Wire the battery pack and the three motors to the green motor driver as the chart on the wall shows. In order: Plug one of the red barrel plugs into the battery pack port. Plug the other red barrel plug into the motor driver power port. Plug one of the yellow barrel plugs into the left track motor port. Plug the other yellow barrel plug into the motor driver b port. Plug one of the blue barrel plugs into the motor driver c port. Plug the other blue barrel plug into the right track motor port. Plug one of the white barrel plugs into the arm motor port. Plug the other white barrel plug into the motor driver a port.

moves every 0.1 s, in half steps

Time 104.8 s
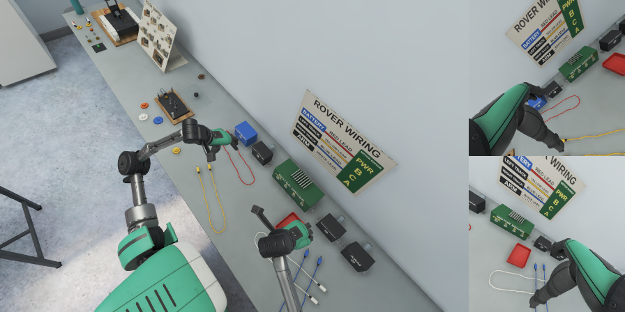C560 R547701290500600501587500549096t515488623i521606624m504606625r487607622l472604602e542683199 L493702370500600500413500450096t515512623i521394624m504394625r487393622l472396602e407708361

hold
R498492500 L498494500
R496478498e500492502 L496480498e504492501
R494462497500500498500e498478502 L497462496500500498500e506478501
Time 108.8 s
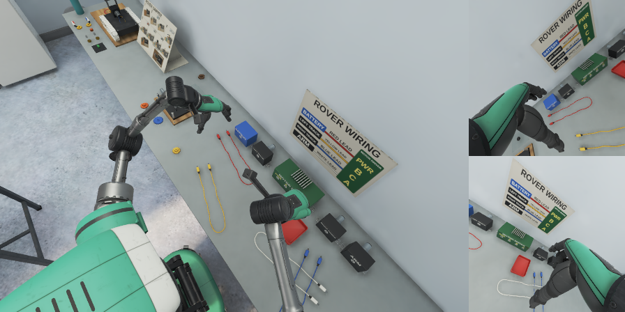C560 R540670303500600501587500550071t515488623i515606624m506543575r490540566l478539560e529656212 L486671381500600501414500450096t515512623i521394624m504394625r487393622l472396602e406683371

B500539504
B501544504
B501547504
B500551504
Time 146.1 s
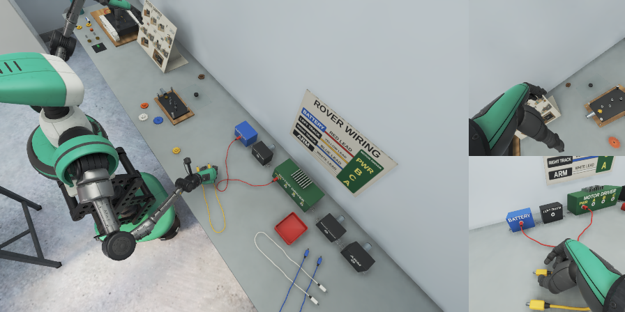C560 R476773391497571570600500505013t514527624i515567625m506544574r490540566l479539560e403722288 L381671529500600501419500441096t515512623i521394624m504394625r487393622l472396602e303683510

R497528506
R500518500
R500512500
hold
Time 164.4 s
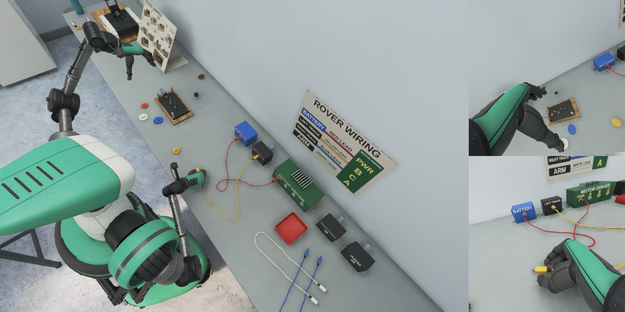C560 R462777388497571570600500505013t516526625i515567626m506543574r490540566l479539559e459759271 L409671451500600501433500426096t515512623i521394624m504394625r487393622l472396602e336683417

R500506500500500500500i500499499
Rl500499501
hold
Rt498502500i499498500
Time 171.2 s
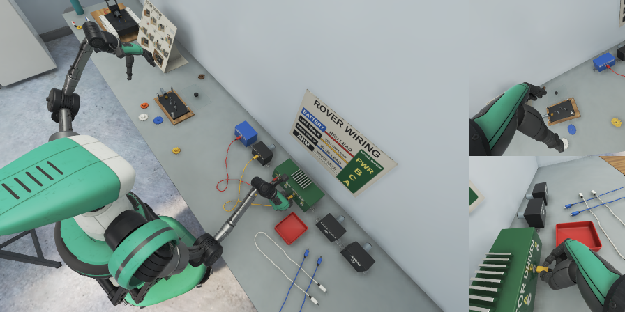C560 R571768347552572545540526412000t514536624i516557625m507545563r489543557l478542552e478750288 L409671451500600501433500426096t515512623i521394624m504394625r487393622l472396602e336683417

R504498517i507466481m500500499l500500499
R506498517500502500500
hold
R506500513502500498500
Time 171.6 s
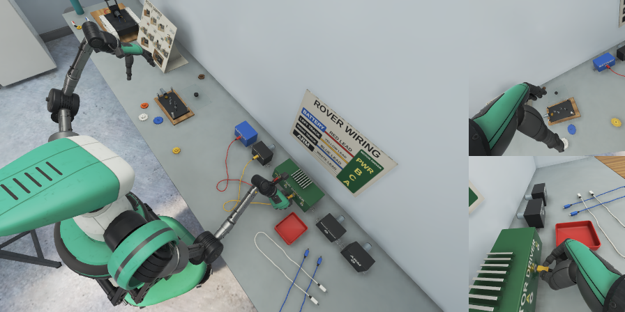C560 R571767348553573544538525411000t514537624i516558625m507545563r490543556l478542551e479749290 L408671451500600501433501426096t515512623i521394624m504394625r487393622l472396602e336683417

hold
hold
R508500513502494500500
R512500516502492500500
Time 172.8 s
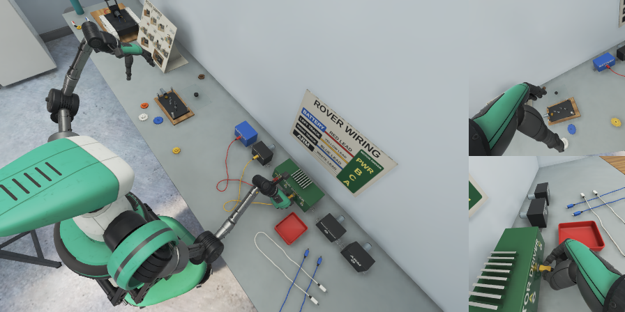C560 R572767349552572545541526412000t510540622i515560626m507545563r490543556l478542551e480749291 L408671450500600501433501426096t515512623i521394624m504394625r487393622l472396602e336683417

R513500512502482500500
R513500512502484498500
R507500511e507498491
R504500513
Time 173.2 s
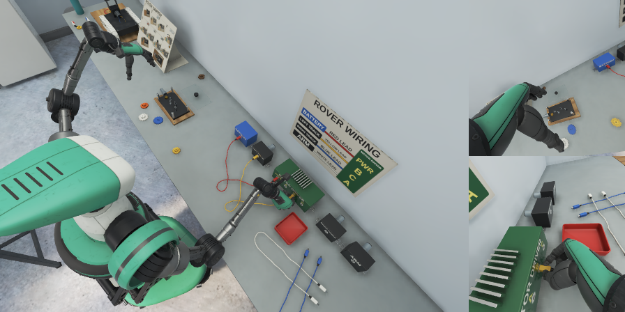C560 R573767349549572549547526416000t510540622i515560626m507545563r490543556l478542551e480749288 L409671451500600501433501426096t515512623i521394624m504394625r487393622l472396602e336683417

R504502513
R505504511
hold
R505504511500498500500
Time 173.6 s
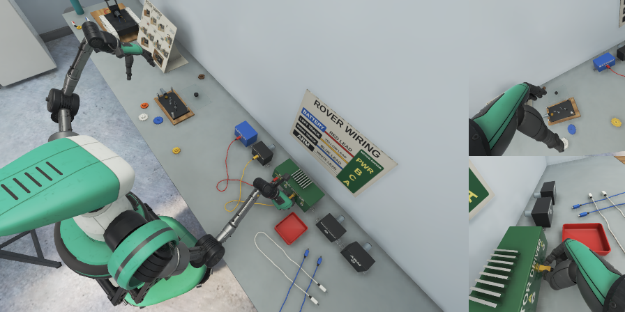C560 R573768349549572550548526416000t510540622i515560626m507545563r490543556l478542551e480749287 L408671451500600501433501426096t515512623i521394624m504394625r487393622l472396602e336683417

R504502513
hold
hold
R502500500t505516494i504480493
R501500492t501500500i500499500
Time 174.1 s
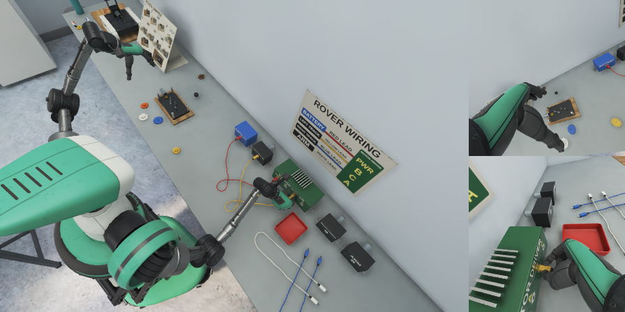C560 R573768349549572549548526416000t510539622i516561626m507545563r490543556l478542551e480749287 L408671451500600501433501426096t515512623i521394624m504394625r487393622l472396602e336683417

R501500492t500499500i499501500
Rt500499500i499502500
R497496494t500500499i499502499
R493488491t500499499i499503499
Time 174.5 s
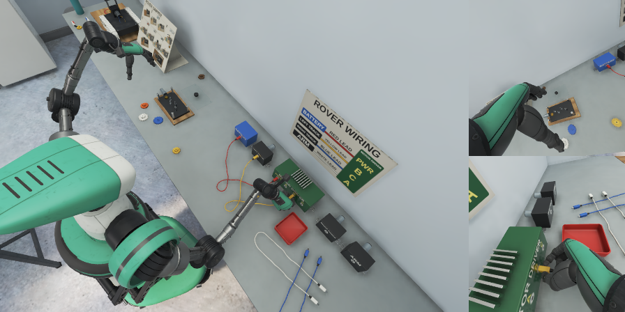C560 R573767348548572550548526416002t510536623i516562626m507545563r490543556l478542551e480750286 L409671451500600501433500426096t515512623i521394624m504394625r487393622l472396602e336683417

R487476488t502492500i499506499m500499504r500500503l500499503
R482462482t504491501i500504500r500499504
R479454457498498498500m499499508r500498507l501498506
R481452431497494496500t502497501l501499503
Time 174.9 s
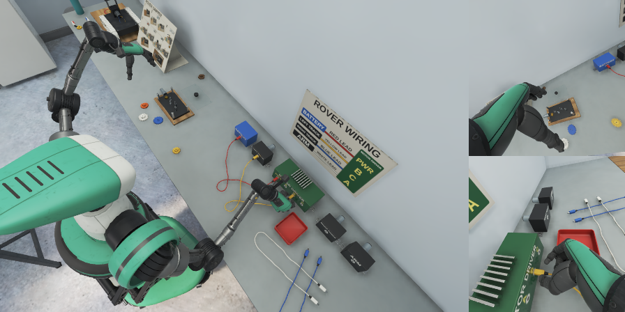C560 R570761343549572550549525416013t513527623i515568625m507543568r490541560l478540555e479751283 L409671451500600501433500426096t515512623i521394624m504394625r487393622l472396602e336683417

R488456408493490495500t501500501i500499500r500500503l500500503e494510423
R496464395493488493500m500500502r500500502l500500502e491506410
R504474388491488493500m500500502r500500502e486502405
R509482386491488491500t501500500m500500502r500500502e478498406
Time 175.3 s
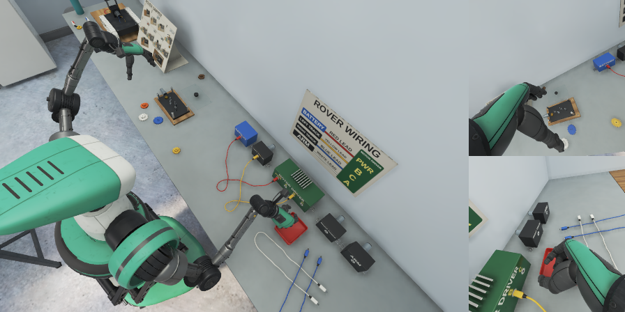C560 R569753323548572550556519419013t514527624i515567626m506543572r490541565l478540558e476753266 L409671451500600501433500426096t515512623i521394624m504394625r487393622l472396602e336683417

R513490387491488491500m500501502l501500501e472494408
R517500387491486491500r500500501
R516516389491486491500
R516530391491488491500m500500501l500499501
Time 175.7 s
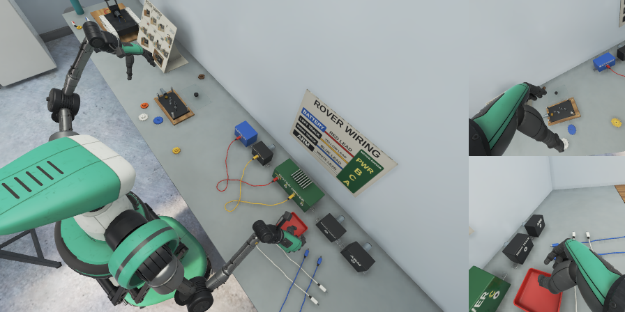C560 R572753301548572551564510424013t515527624i515567626m506544574r490541566l479540559e470751248 L409671451500600501433500426096t515512623i521394624m504394625r487393622l472396602e336683417

R511540397493490491500
R510546405493490491500e447488441
R506546420495492491500e454488452
R506540436497494494500
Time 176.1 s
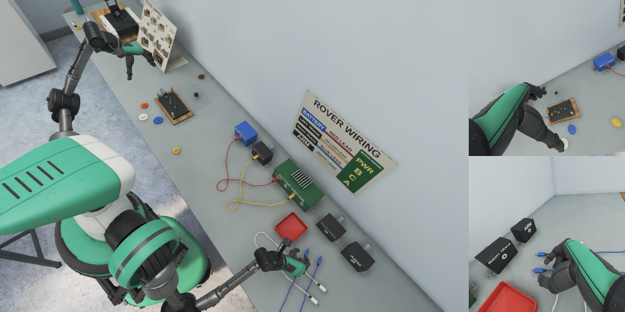C560 R574762281549571551570503429013t515527624i515567626m506543574r490541566l479539560e459749236 L409671451500600501433500426096t515512623i521394624m504394625r487393622l472396602e336683417

R503528458499496496500
R501518474498498498500
hold
R501504496
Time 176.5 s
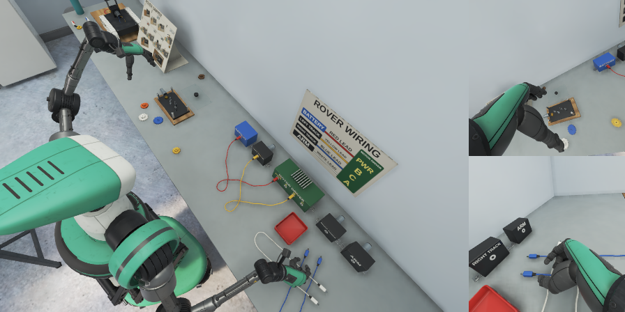C560 R574766275549571551572501430013t515527624i515567626m506543574r490541566l479539560e456748233 L409671451500600501433500426096t515512623i521394624m504394625r487393622l472396602e336683417

hold
R500500500
hold
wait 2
R507504507
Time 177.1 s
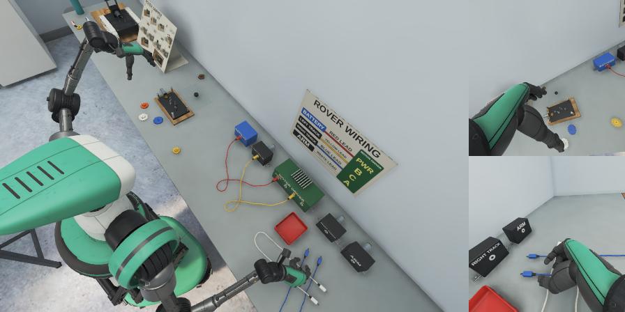C560 R575766275549571551571501430013t515527624i515567626m506543574r490541566l479539560e456748233 L409671451500600501433500426096t515512623i521394624m504394625r487393622l472396602e336683417

R514508516
R528514530
R537522541
R537530539
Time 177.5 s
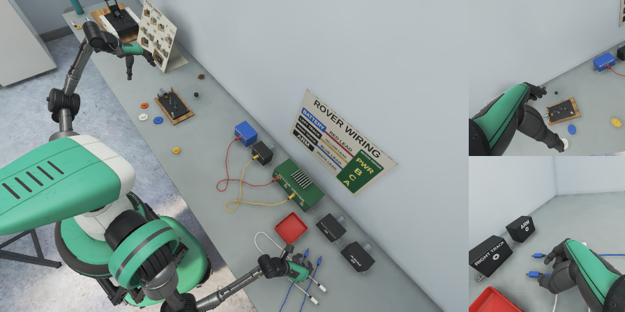C560 R578768279549571551571501430013t515527624i515567626m506543574r490541566l479539560e461750238 L409671451500600501433500426096t515512623i521394624m504394625r487393622l472396602e336683417

R528534530e525504525
R514534516e512502516
R503528506e501504508
R498522500e495504505
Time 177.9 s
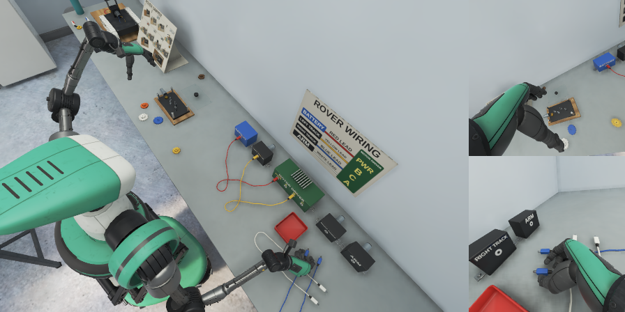C560 R583776285549571551572501430013t515527624i515567626m506543574r490541566l479539560e464750242 L409671451500600501433500426096t515512623i521394624m504394625r487393622l472396602e336683417

R500512498e498502502
hold
hold
Rt499500500
hold
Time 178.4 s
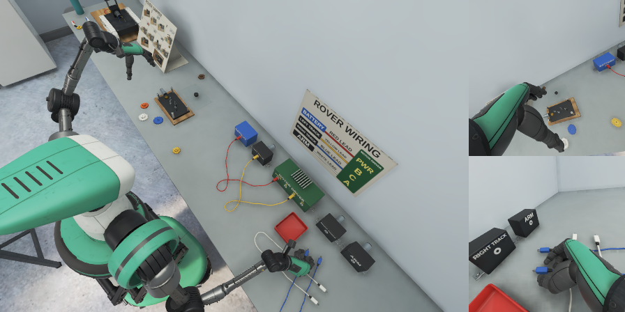C560 R583777285549571551571501430013t516527624i515567625m506543574r490541566l479539560e464751242 L408671451500600501433500426096t515512623i521394624m504394625r487393622l472396602e336683417

Rt498500500l500501500
Ri499500500
hold
Rt498501500
R500506500t499505500i500495500
R500502500
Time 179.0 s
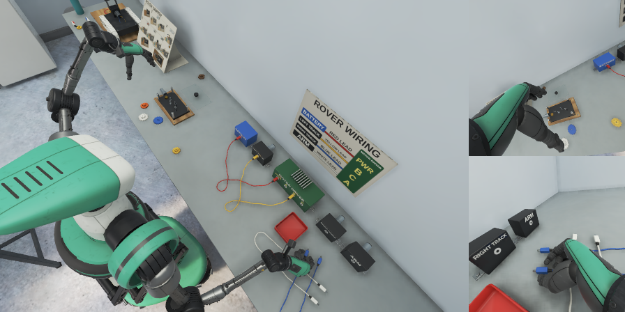C560 R583776285549571551571500430010t516529625i515565626m506543574r490541566l479540559e464751242 L408671451500600501433500426096t515512623i521394624m504394625r487393622l472396602e336683417

Rt499505500i500494500
R500502498t499505500i500494500
Rt499505500i501494500l500499500
Rt499505500i501493500
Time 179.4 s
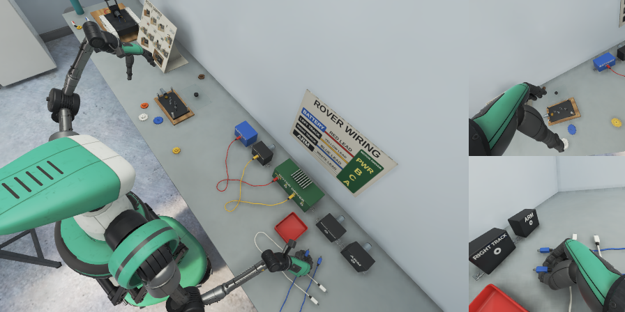C560 R583776285549571551571501430003t516533625i516559626m506543574r490541566l479539559e464751242 L409671451500600501433500426096t515512623i521394624m504394625r487393622l472396602e336683417

Rt500504499i501495499
Rt500510497i502490497m500500498r500500499l500500499
R500502500t500515495i502485494m500500497r500500497l501500497
Rt500516495i502484494m500500497
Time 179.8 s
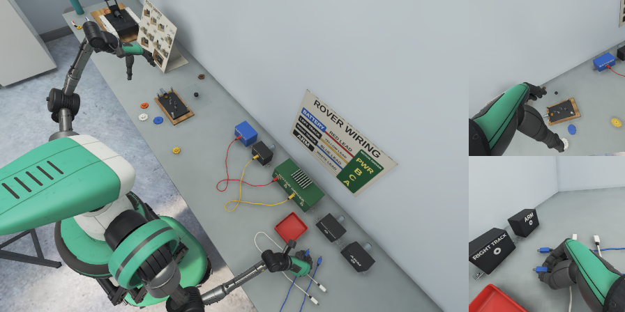C560 R583777285549571551571501430001t516534625i516557626m506543572r490540564l479539558e464751242 L409671451500600501433500426096t515512623i521394624m504394625r487393622l472396602e336683417

Rm500500497r500500497l501501497
Rm500500497r500500497
R500498500m500500497l500500498
R500492500m500500497r500500497l500500498
R500476500500502500500t500514496i502487496m500500497l500500498
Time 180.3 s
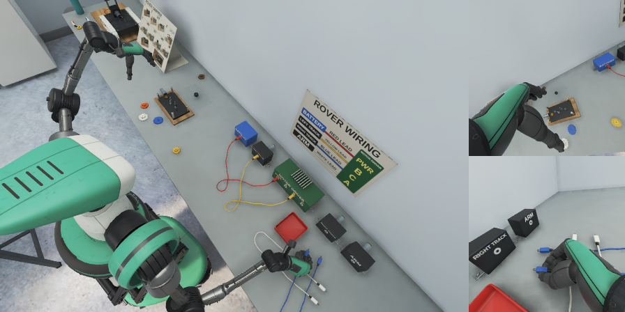C560 R583776285549571551571501430001t516534625i516557626m506544568r490540560l479539554e464751242 L409671451500600501433500426096t515512623i521394624m504394625r487393622l472396602e336683417

R498460502t500510497i502491497m500500497r500501497l500501498
R493442519500504500500t500509498i501492498
R485430540500510500500r500502499l500501500e518504520
R477428568500516500500i501491497e525510542
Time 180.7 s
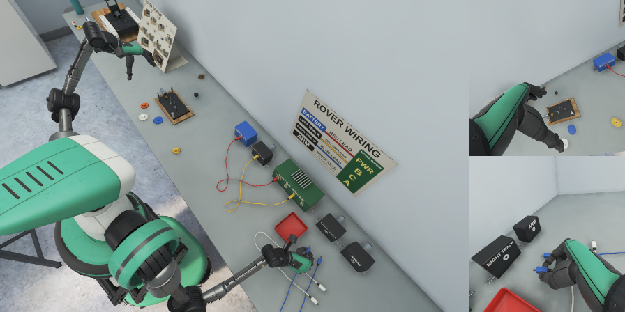C560 R582766288551571549569501428001t515534625i516558627m506544565r490541558l479541553e466751243 L409671451500600501433500426096t515512623i521394624m504394625r487393622l472396602e336683417

R471436587500522500500t500511497i502489496m500501500e528514562
R465452600500526500500t500512496i502488496m500501499l500500499e530516581
R462472608500528500500t501514496i502487496r499501499l500501499
R462502610500526500500t501515495i502486495m500500498r499501498l500501499
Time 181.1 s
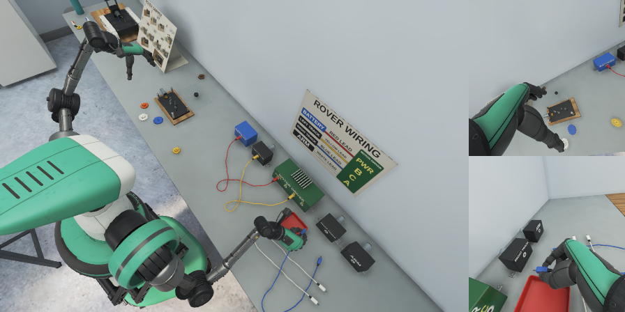C560 R575756306558571540556501417001t515534625i516557626m506545565r490543558l478541552e471754258 L409671451500600501433500426096t515512623i521394624m504394625r487393622l472396602e336683417

R464526610500524500500i503484494l500501499
R475542600500522500500r500500499e505504585
R491546584500518500500t501512496i502489496
R506542559500512500500t501509498i501492498m500500501l501499500
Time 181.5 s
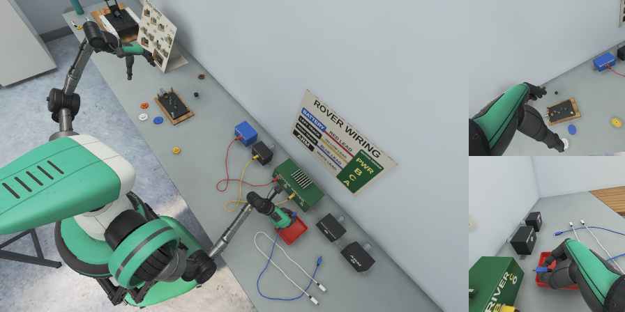C560 R570763326564571530542500409001t515534625i516557626m506545563r490543556l478542551e472755275 L409671451500600501433500426096t515512623i521394624m504394625r487393622l472396602e336683417

R515534538r500499501l501499501
R518522520i501491497m500500502r500499502
R513512510i501490497l500500502
R506506503i501491497
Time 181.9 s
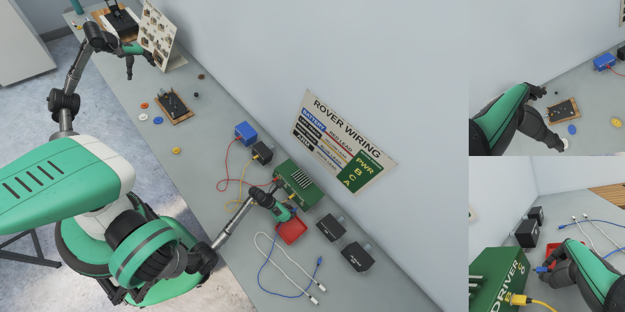C560 R573768331565571528540500408002t515534625i516557626m506545565r490542558l478541552e474754281 L409671451500600501433500426096t515512623i521394624m504394625r487393622l472396602e336683417

R502502500m500500501r500500501
R500500500500502500500
hold
R500500500
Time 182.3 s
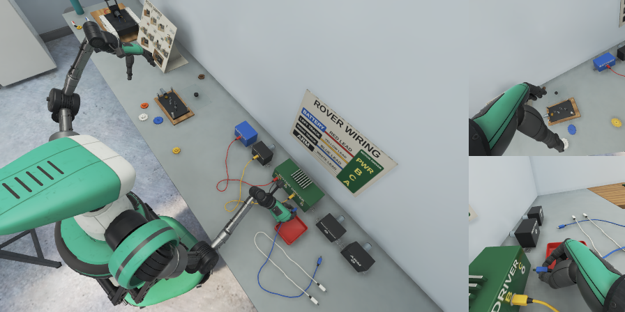C560 R574768332565571528539500408002t515534625i516557626m506545566r490542559l478541553e474753282 L409671451500600501433500426096t515512623i521394624m504394625r487393622l472396602e336683417

hold
hold
R502498500500498500500
R507496505500494500500
R515494510502490498500
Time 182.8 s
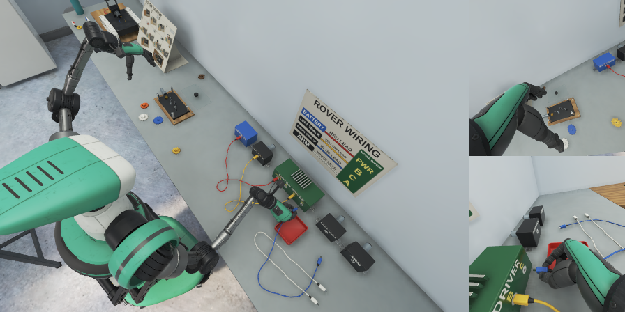C560 R575768332564571530542500409002t515534625i516557626m506545566r490542559l478541553e475753282 L409671451500600501433500426096t515512623i521394624m504394625r487393622l472396602e336683417

R519496512
R517498512500496500500
R515500512
R513500510
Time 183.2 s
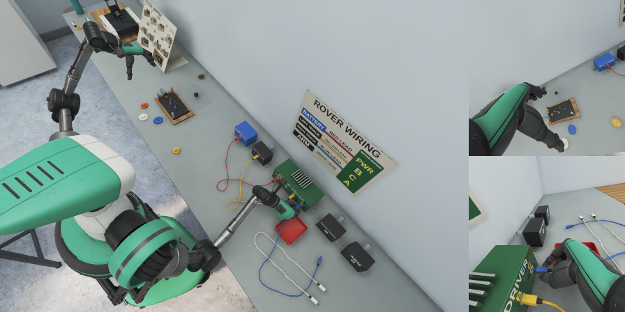C560 R578768335563571532544501410002t515534625i516557626m506545566r490542559l478541553e477752283 L409671451500600501433500426096t515512623i521394624m504394625r487393622l472396602e336683417

R509500507
R505500507
R505500507t501510497i502490497l501499500
Rt501511497i502488497
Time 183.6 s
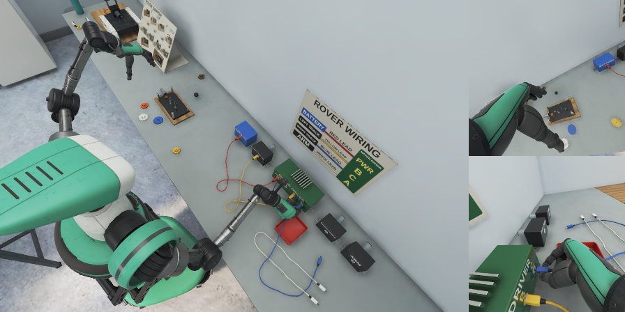C560 R579768336563571531544501410001t514534625i516558626m506545566r490542559l478541553e478751284 L409671451500600501433500426096t515512623i521394624m504394625r487393622l472396602e336683417

Rt501512496i502487496m500500499r500500499l501500499
Rt502513496i502485495m500500498r500501498l500501498
Rt503514496i503484495
Rt503515495i503483494m500500498r500501498
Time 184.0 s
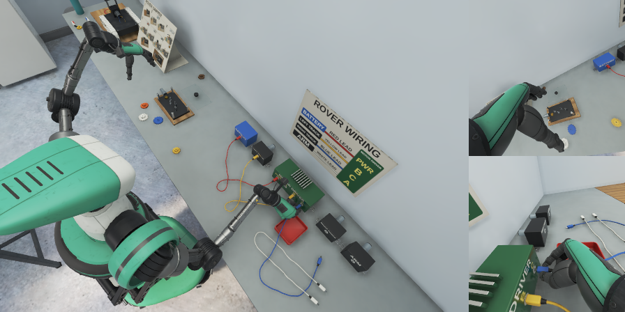C560 R579768336563571531544501410001t514535625i516558627m507545564r490543557l478541552e478751285 L409671451500600501433500426096t515512623i521394624m504394625r487393622l472396602e336683417

hold
hold
Rt504524491i505475489
R501500504t505535484i507464481m500500501r500500501
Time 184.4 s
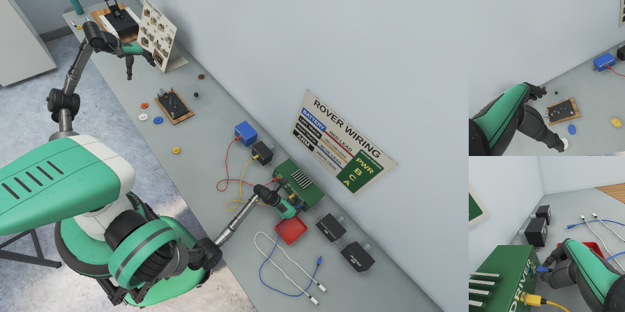C560 R579768336563571531544501410000t514535625i516557627m507545563r490543556l478541551e478751285 L409671451500600501433500426096t515512623i521394624m504394625r487393622l472396602e336683417

R501500510500502500500t506538481i508462478r499500500
R502500516500504500500m500500499
R504500519r500500499
R506502519502502498500
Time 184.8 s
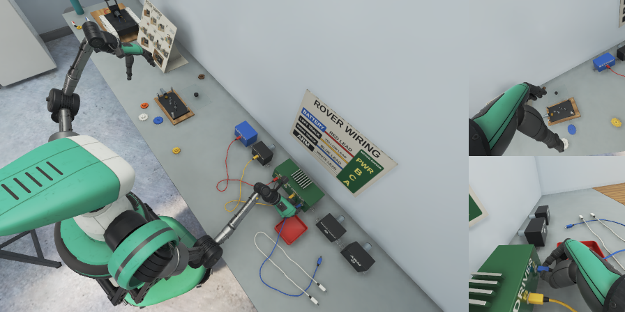C560 R579768337564571529541500409000t513537624i516558627m507545563r490543556l478541551e478750287 L409671451500600501433501426096t515512623i521394624m504394625r487393622l472396602e336683417

hold
Rt507534482
R504502513500498500500
hold
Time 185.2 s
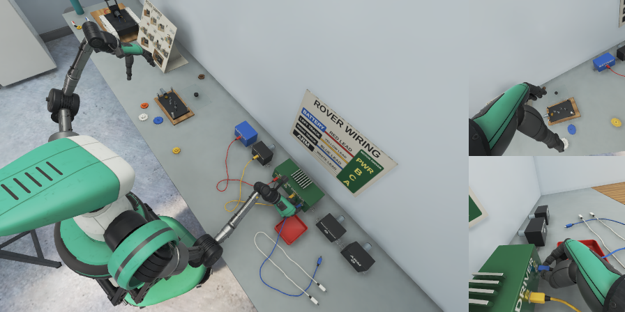C560 R579768337565570529540501408000t513539624i515560627m507545563r490543556l478541551e478750288 L408671451500600501433501426096t515512623i521394624m504394625r487393622l472396602e336683417

hold
R506502515t507532484i509459477
R508502517500496500500
R510502519
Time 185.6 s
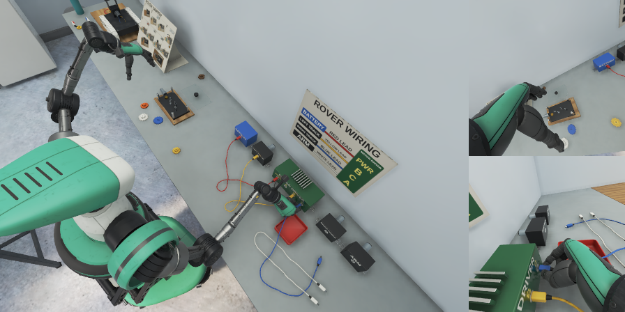C560 R579768338565571529540500409000t512540623i515561627m507545563r490543556l478541551e479750288 L408671451500600501433501426096t515512623i521394624m504394625r487393622l472396602e336683417

R510502519
R508504519
R506504517t508528486
hold
hold
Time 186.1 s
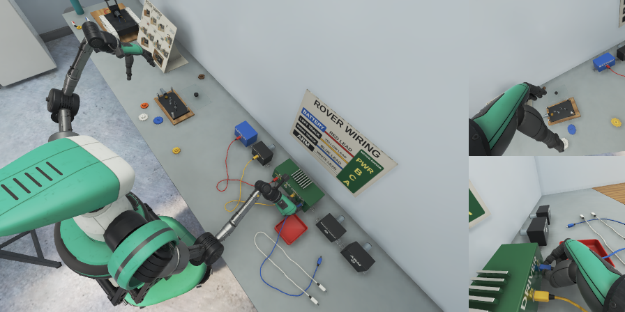C560 R580768339565571529541500409000t512542623i515562627m507545563r490543556l478541551e479749289 L408671450500600501433501426096t515512623i521394624m504394625r487393622l472396602e336683417

hold
R504502501t507521491i507465485
R502500488t502507498i502487497
R502500488t499500500i500501500
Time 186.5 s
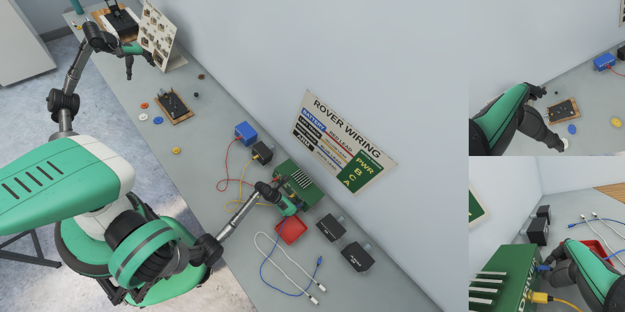C560 R580768338564570530542500409000t512539624i515561627m507545562r490543556l478541551e479750288 L408671451500600501433500426096t515512623i521394624m504394625r487393622l472396602e336683417

Rt500501499i500503500
R499496496t500500499i499503500
R495488493t501499499i500502499e502502488
R487476488t501495500i499504499m500500502r500499501l500499501e500504484
